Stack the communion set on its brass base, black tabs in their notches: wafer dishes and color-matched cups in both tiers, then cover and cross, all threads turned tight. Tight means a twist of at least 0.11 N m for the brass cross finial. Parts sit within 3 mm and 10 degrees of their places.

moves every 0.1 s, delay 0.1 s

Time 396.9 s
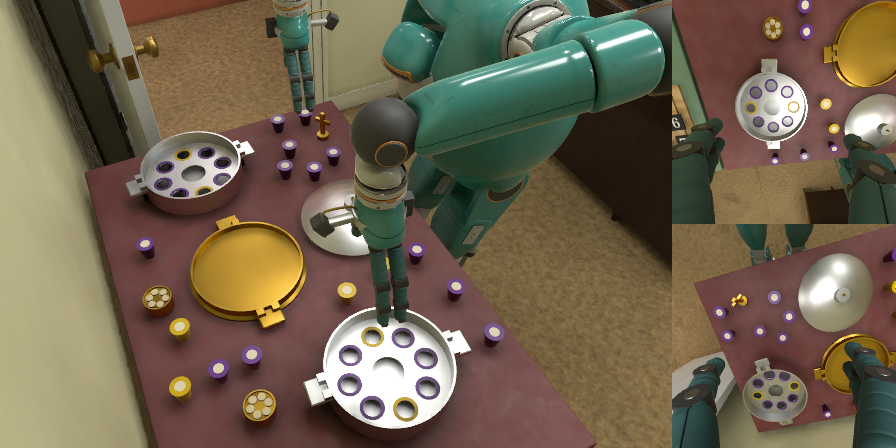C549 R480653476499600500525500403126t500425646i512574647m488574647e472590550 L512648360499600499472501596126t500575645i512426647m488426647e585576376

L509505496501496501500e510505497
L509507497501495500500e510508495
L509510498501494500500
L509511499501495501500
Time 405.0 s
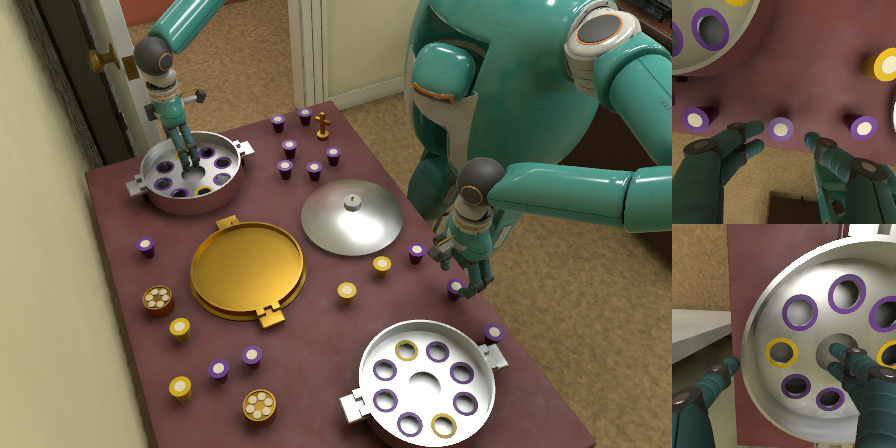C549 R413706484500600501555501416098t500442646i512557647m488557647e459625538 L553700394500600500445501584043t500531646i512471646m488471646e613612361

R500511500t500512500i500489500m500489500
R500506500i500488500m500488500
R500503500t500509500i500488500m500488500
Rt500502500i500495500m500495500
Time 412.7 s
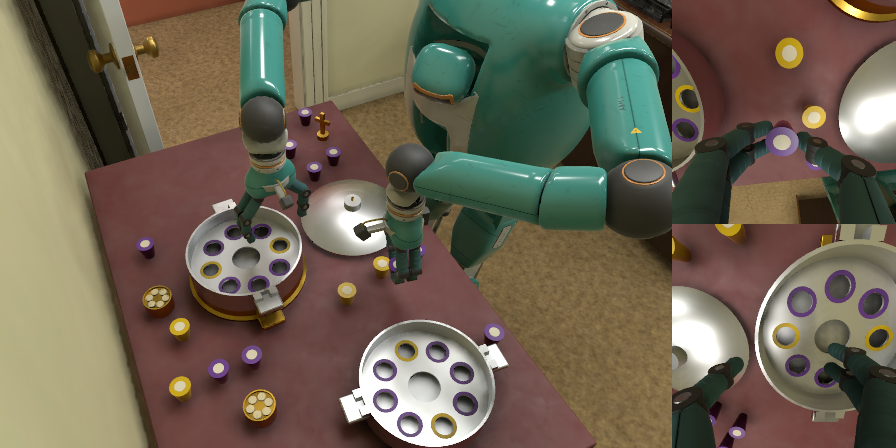C549 R472687426499600499413499450078t500452646i512549647m488546647e471613497 L516692398500600500484500599024t500521645i512480647m488480647e583616363

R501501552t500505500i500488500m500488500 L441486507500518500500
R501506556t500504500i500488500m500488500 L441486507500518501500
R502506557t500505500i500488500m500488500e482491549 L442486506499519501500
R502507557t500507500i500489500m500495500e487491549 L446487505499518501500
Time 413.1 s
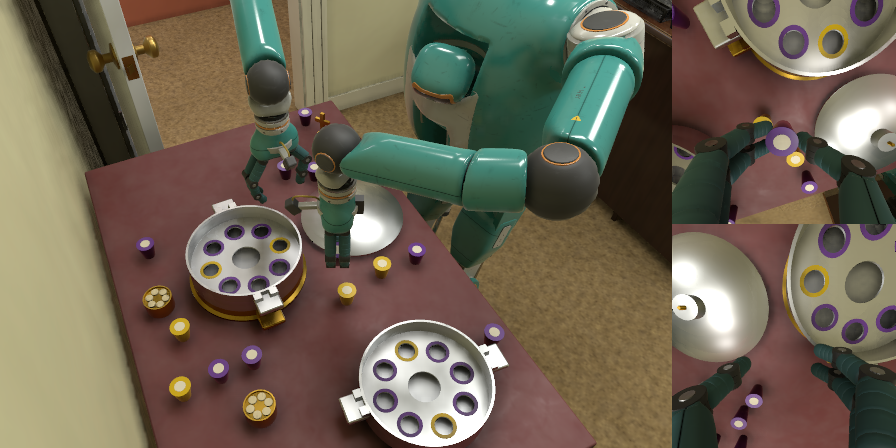C549 R472689447499600499413499450062t500456646i512537647m488534647e461609518 L494686401500600500508500600024t500521645i512480647m488480647e561616372

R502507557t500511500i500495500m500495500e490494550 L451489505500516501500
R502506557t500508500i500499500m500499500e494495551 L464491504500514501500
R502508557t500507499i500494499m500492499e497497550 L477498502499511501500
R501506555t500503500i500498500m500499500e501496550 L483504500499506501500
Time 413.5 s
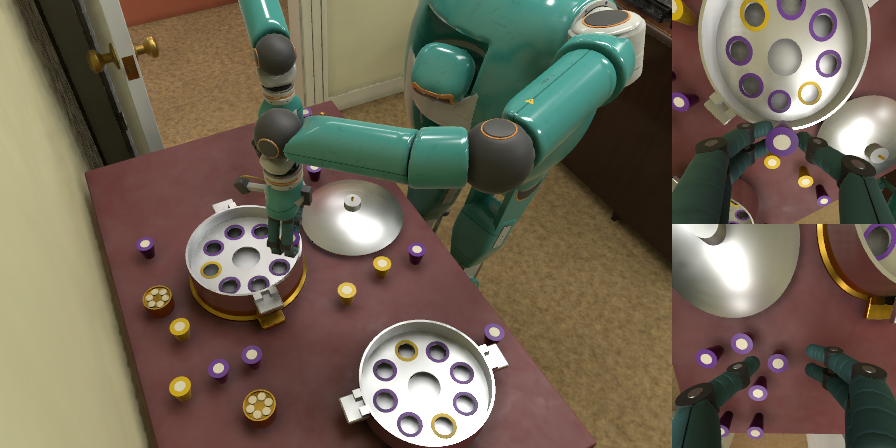C549 R473692472499600499413499450047t500466645i512531647m488530647e459607541 L477683403500600500529500596024t500521645i512480647m488480647e549616382

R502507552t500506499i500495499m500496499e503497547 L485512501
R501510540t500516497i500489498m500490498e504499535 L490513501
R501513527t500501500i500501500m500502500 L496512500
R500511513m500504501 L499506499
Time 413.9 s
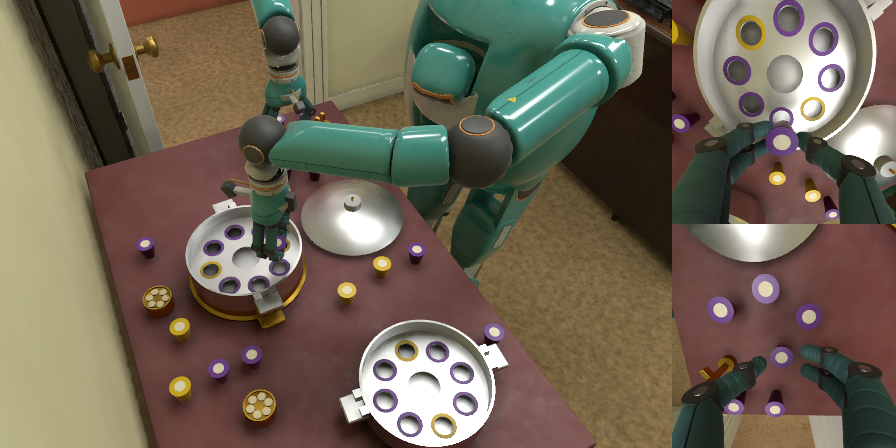C549 R473697491500600499413499450033t500475644i512525646m488525646e460607557 L473688403500600500531500595024t500521645i512480647m488480647e545619386

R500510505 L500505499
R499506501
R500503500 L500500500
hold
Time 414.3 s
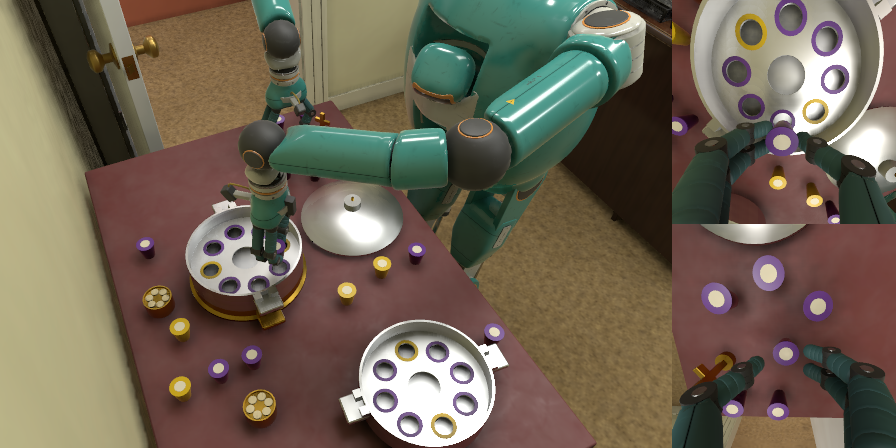C549 R474700492500600500413500450042t500470645i512529646m488529647e460608558 L473689403500600500531500595024t500521645i512480647m488480647e545620386

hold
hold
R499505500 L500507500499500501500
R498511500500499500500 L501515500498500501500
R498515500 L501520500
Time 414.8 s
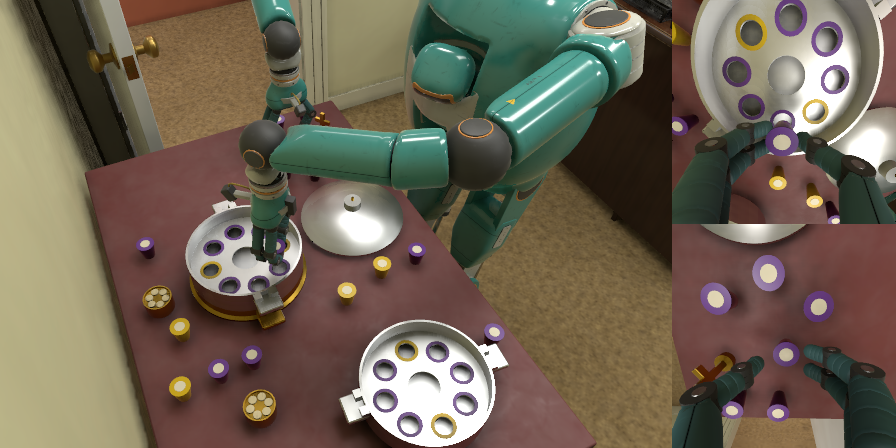C549 R473701492500600500413500450042t500470645i512529646m488529647e460610557 L473691403499600499530501595024t500521645i512480647m488480647e545622386

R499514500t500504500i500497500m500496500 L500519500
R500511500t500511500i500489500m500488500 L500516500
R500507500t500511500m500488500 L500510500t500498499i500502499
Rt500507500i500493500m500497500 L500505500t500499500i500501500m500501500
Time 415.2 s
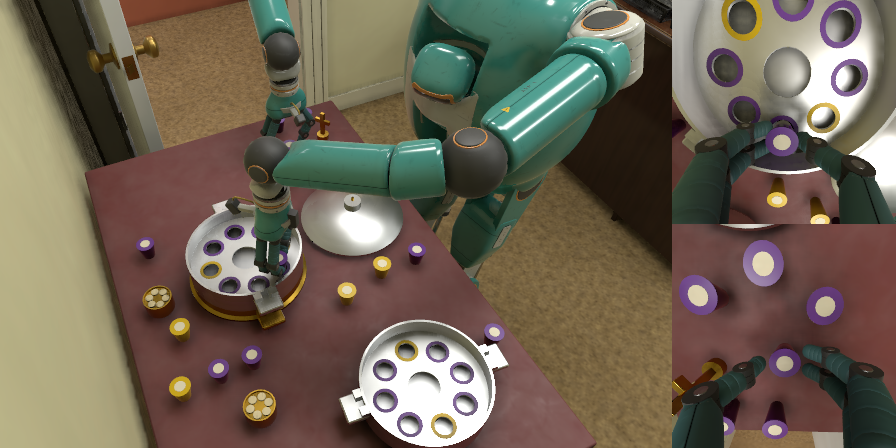C549 R473707492500600500414500449030t500476645i512524646m488523647e460613556 L473699403499600498531502595024t500521645i512480647m488480647e544625387

R500501500t500502499i500499499m500498499 Lt500501500i500499500m500499500
Rt500502499 L500501500t500502500i500498500m500497500
R500499500t500503499i500498500m500495499 Lt500503500i500496500m500496500
R500493500i500497500m500496499 Lt500504500i500496500m500496500
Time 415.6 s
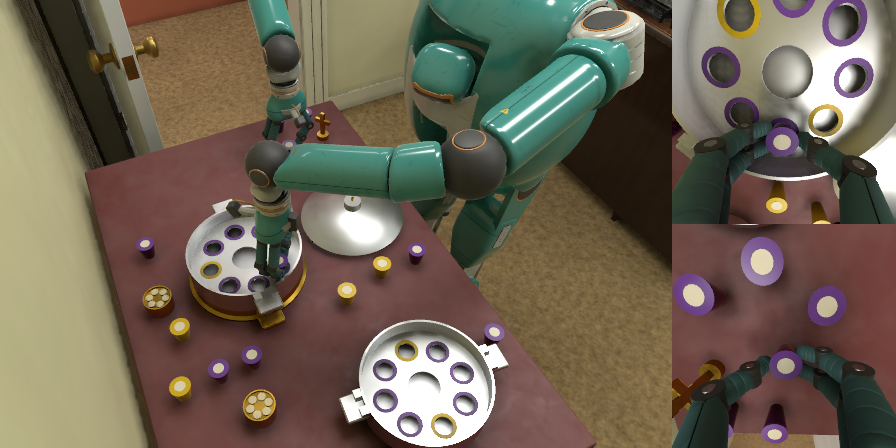C549 R473707492500600500414500449025t500479645i512521646m488520646e460613556 L473700403499600498531502595027t500522645i512478647m488478647e544626387

R499486498 L500499500
R497477491 L500493500
R494472481 L501486500t500501500
R489476465 L506479501
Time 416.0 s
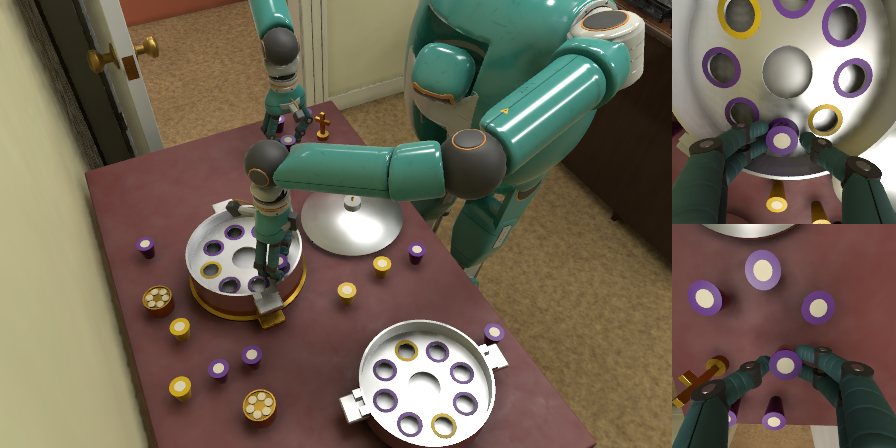C549 R472699489500600500414499449024t500479645i512521646m488520646e460608555 L473698403499600498531502595034t500526646i512475647m488475647e545624386

R484483453e496495460 L511476502t500504500i500496500m500496500
R482486446e498498454 L512482502500497500500t500505500
R482487445e501501453 L512492502500493500500t500504500
R482487445e504502453 L518498503500488500500i500498500
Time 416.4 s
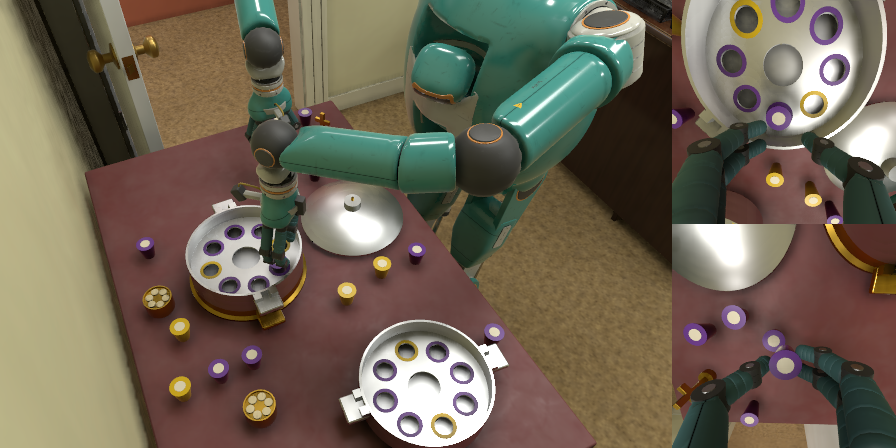C549 R465692468500600500414500449024t500479645i512521646m488520646e459607536 L477689404498600498527503596041t500530646i512472647m488472647e549619382

R482489446e506504452 L527502505500483500500
R482488445e510505451 L539503507501478500500
R482487445e514506450 L549504509501474499500
R483488447499501501500e519506450 L555505510501472499500
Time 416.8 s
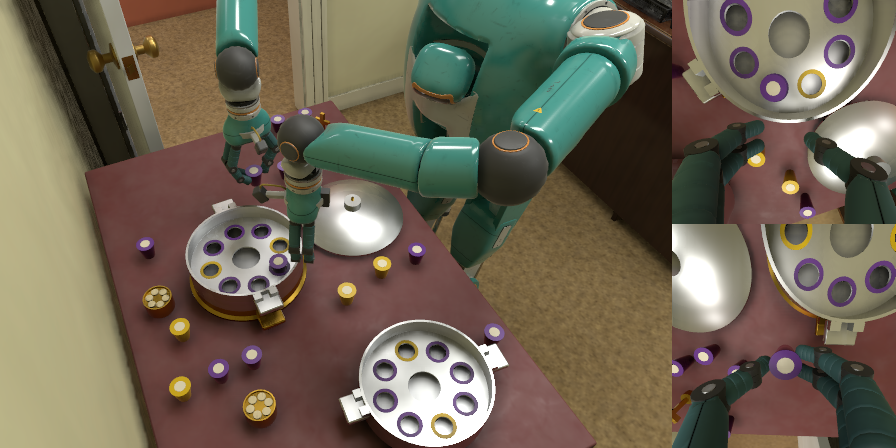C549 R456685441501600500414501449024t500479645i512521646m488520646e463610514 L494690407499600498494502600043t500531646i512471647m488471647e559618374

R484492453e522509451 L557506511501471500500
R487502465e520512461 L558506511501470500500
R491512478 L557506512501471499500
R495514489 L552505511501474499500
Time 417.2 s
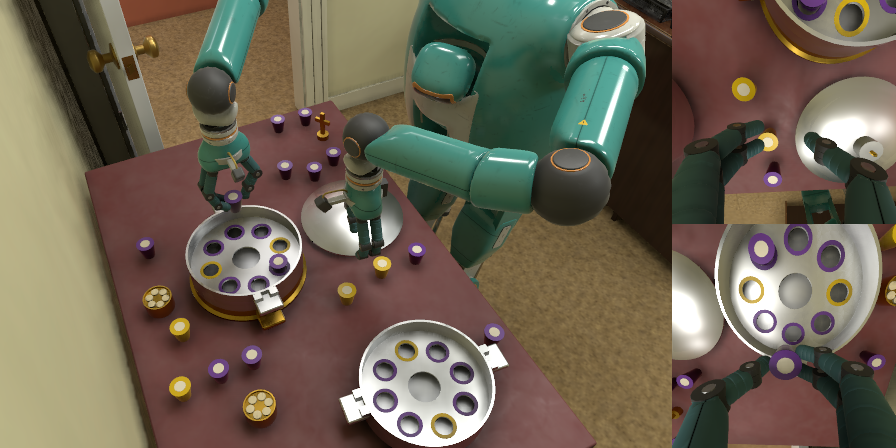C549 R451685426501600500414501450024t500479645i512521646m488520646e472615496 L516693411499600499457501590043t500531646i512471647m488471647e575617366

R497510496 L544503509501477499500
R499506500 L531503506501481499500
R499504500 L520504504501486499500
L513506503501492500500
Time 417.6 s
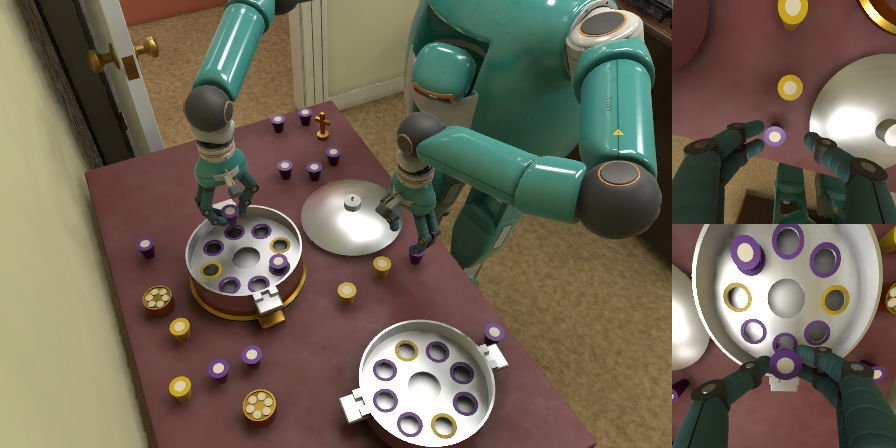C549 R451689425500600500413500450024t500479645i512521646m488520646e473617495 L533694414499600499431500572043t500531646i512471647m488471647e585618363

L511509502500496500500e505502499
L507510501e501502500
Rm500498500 L504509501
L501507501
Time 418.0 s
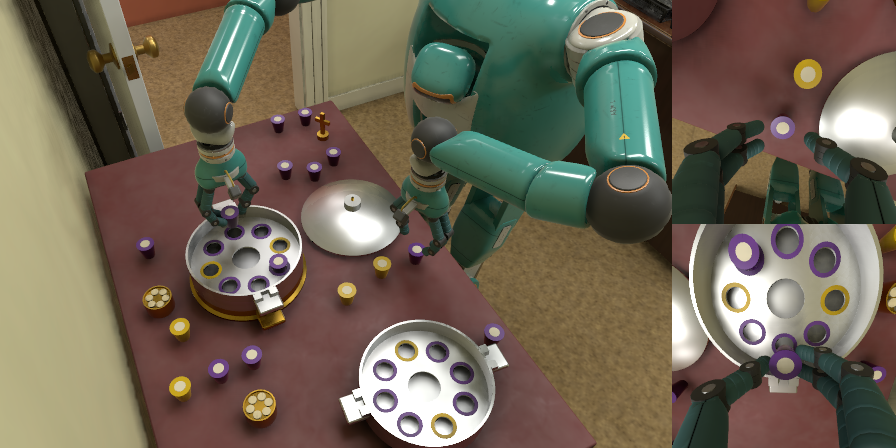C549 R450689424500600500413500450024t500479645i512521646m488520646e473617495 L537698415499600499427500568043t500531646i512471647m488471647e586620363

L500504500
hold
hold
R501507501499500500500 L500506501
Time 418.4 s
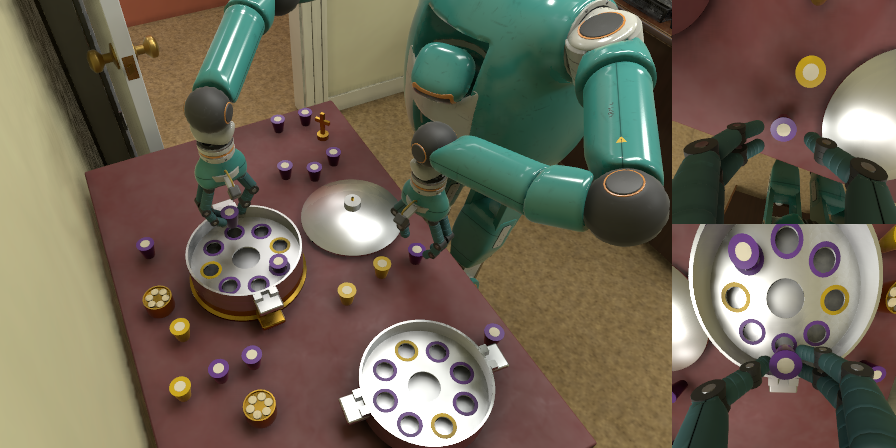C549 R450689424500600500413500450024t500479645i512521646m488520647e473617495 L537700415500600500427500568043t500531646i512471647m488471647e586620363

R501514502498500499500 L500512501
R501519502 L499515501501500500500
R500519500 L499515500t500496500i500505500m500505500
R501516499 L500512500t500488500i500512500m500513500
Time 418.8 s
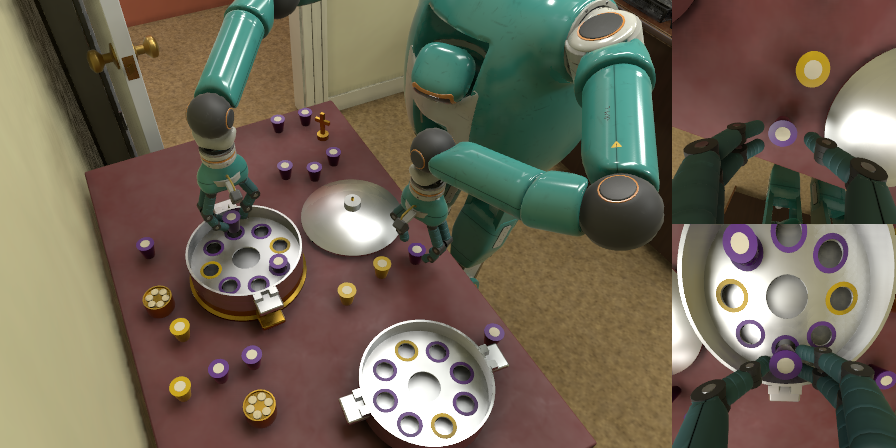C549 R450695425501600498413500450024t500479645i512521646m488520647e472622496 L537705415500600500427499568043t500531646i512471647m488471647e585624363

R500510500 L501507500t500488500i500512500
R500505500t500501500i500499500m500499500 L500503500t500497499i500502499m500503499
Rt500499500i500501500m500501500 Lt500497499i500503499m500503499
R500501500t500498500i500502500m500502500 Lt500496499i500504499m500504499
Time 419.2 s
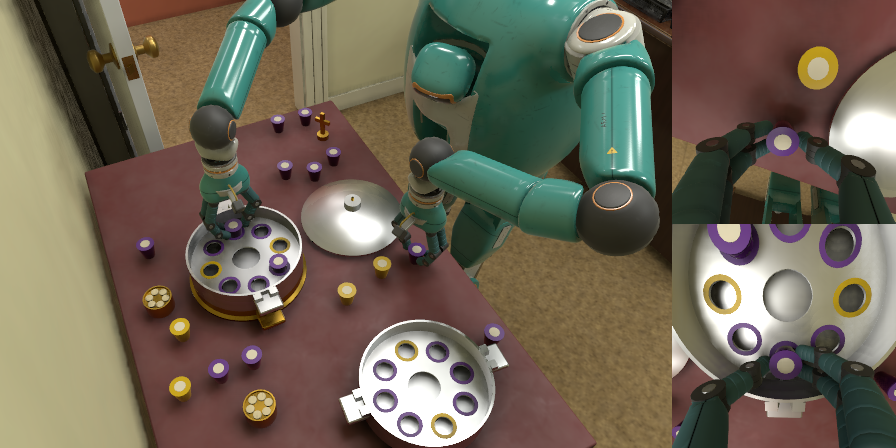C549 R451700425501600498413500450025t500479645i512521647m488520647e473624495 L537707415500600500427499568026t500522645i512479647m488480647e585626363

Rt500496500i500504500m500504500 L500499500
Ri500504500m500504500 L500494500
R500499500m500504500 L499486500t500496499
R500494500t500498500 L494475498
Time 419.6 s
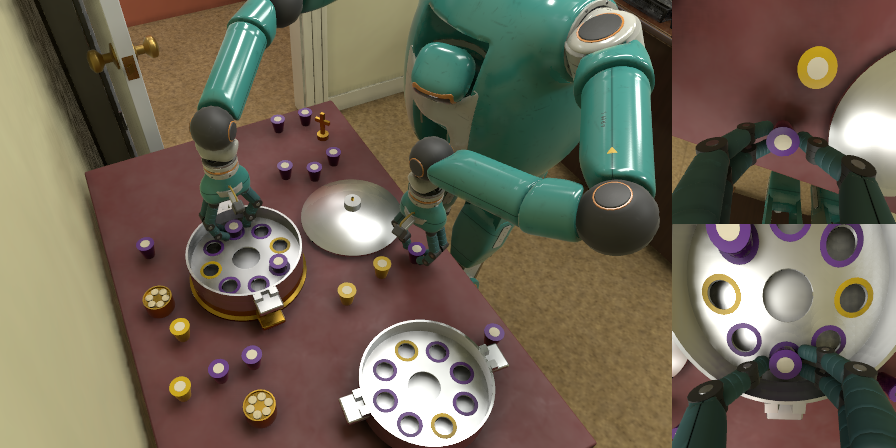C549 R451700425501600498413500450032t500475645i512525647m488524647e473624495 L537706415499600500427499568024t500521646i512480647m488481647e586624363

R499487501t500496500i500503500m500504500 L489469496
R495478506t500495500i500504500m500504500 L487475496500499500500
R489472514e488479516 L487485496500496500500
R481471523e485478524 L486491496500490499500
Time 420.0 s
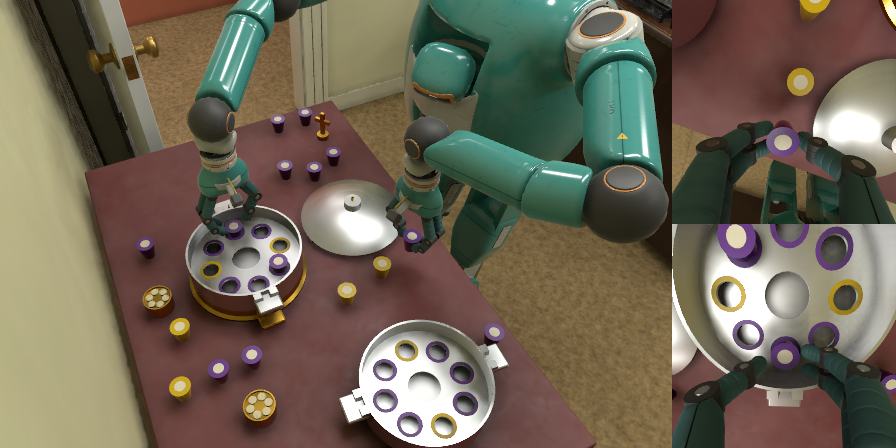C549 R449692427501600498413500450040t500471645i512528647m488528647e470618499 L533695414499600500426499567023t500521646i512480647m488481647e584618363

R476474529e484482529 L484494495500483500500
R479479526e488487525 L476494493499478500500e487496504
R485486520e493491518 L467494490499476500500e481497506
R490490511 L458492487500473500500e477499509
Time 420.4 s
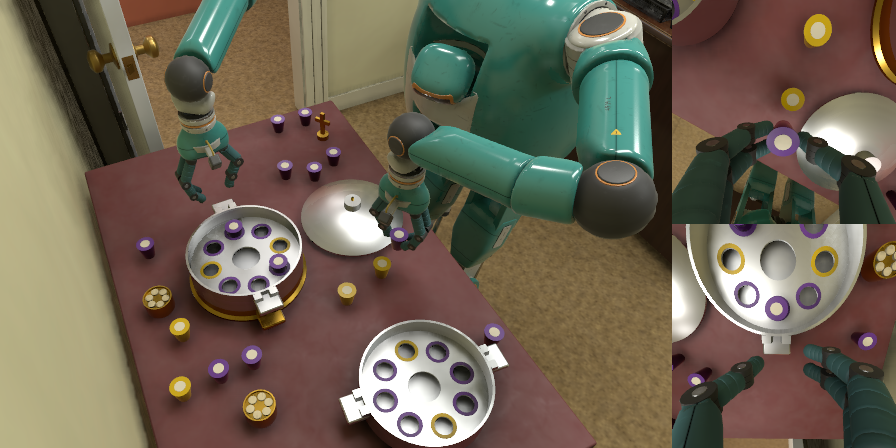C549 R440682438501600498413499450042t500470645i512529647m488529647e464611510 L523691411500600500411500545023t500521646i512480647m488481647e578617365

R495496506 L451493484500470500500e472501511
R498498503 L447491483500468500500
R498500502 L447491484500468500500
R499499501 L447491484499467500500
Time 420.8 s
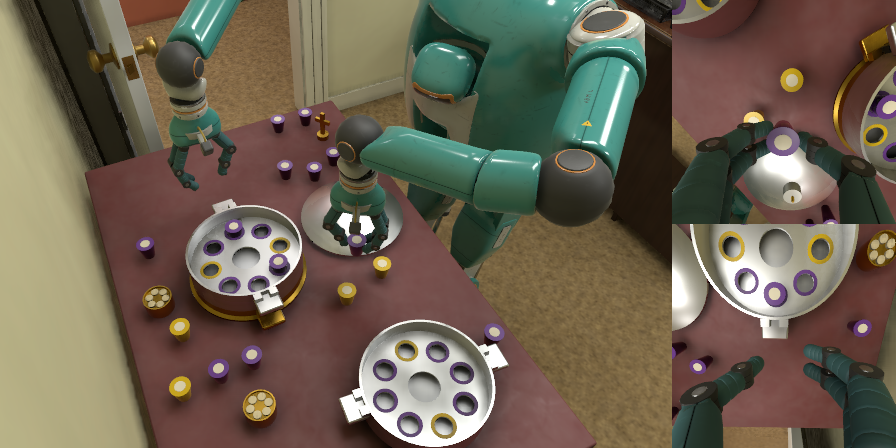C549 R438680441501600498413500450043t500470645i512529647m488529647e464611511 L499687404500600501400500494023t500521646i512480647m488481647e565618370

L448492483499467500500
L449492483499469501500
L451492484499471501500
L460494487499475501500
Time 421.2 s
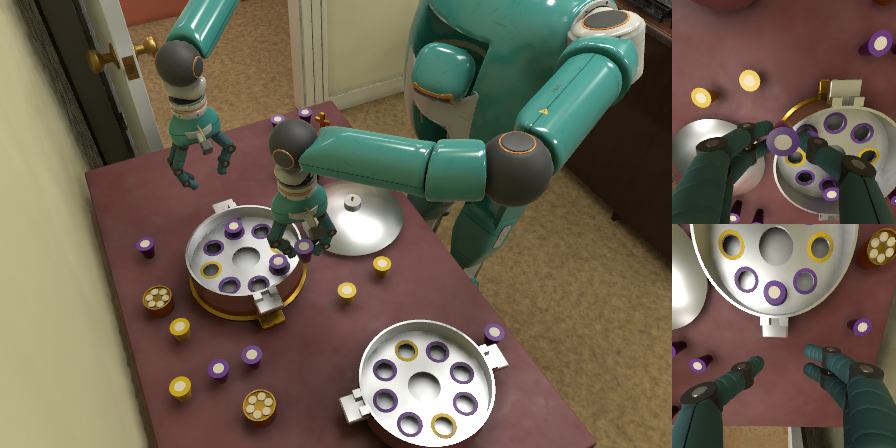C549 R438680441501600498413500450043t500469645i512529647m488529647e464610511 L479684398500600501411501454023t500521646i512480647m488481647e549618382

L471496491499480501500
L482499493499484501500
L488501495500487501500
L489508496500493500500
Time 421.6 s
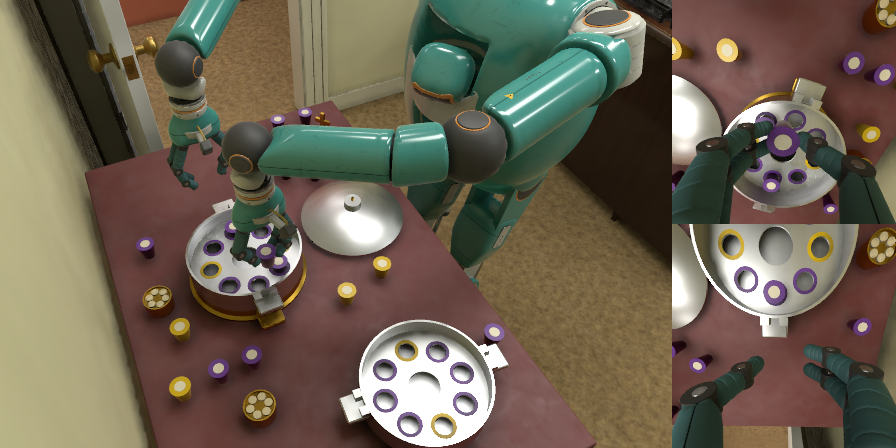C549 R438680441501600498413500450043t500470645i512529647m488529647e464610511 L468683394500600501431500428023t500521646i512480647m488481647e542619389

L488514496499498500500
L491515497
L496510499
L499506500
